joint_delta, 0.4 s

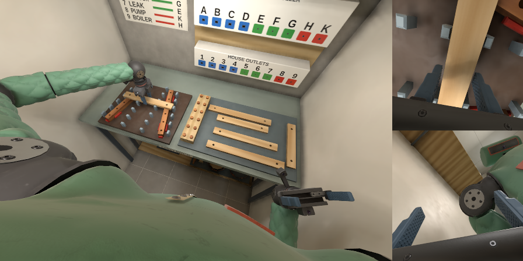R joints -33 4 0 133 0 91 21, 270 -245 1220, -19 5 98, -39 91 -12, 110. L joints 41 69 -64 102 69 -74 -59, 658 514 917, 0 0 -100, 100 -1 0, 48. Torso joints 887. Base. Camera 121 27 1631, 50 16 -85, 31 -95 0

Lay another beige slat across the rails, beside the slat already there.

R500500500500501500500500 L516486508561490451565500 B500500500
